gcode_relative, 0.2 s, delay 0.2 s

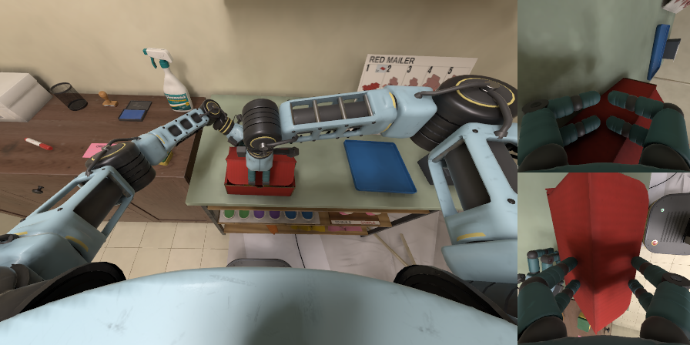R 406 29 146, 24 0 -97, -97 -1 -24, 71, tips 19 -43 129, 19 44 129, -19 44 129, -19 -43 129. L 558 33 39, -15 -75 -64, -12 -63 76, 8, tips 19 12 109, 19 -12 109, -19 -12 109, -19 11 109. Base. Head 0 59. Camera 127 38 576, 52 -2 -86, 1 -100 3

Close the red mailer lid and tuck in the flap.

T1 G91 G1 X10.9 Y-0.4 Z-7.0 A0.0 B1.3 C0.0 S68.3
T1 M100 (index) 0.0 -1.1 0.8
T1 M100 (middle) 0.0 -0.3 1.0
T2 G91 G1 X0.0 Y0.0 Z0.0 A0.0 B0.0 C0.0 S7.6
T2 M100 (ring) 0.0 1.1 0.2
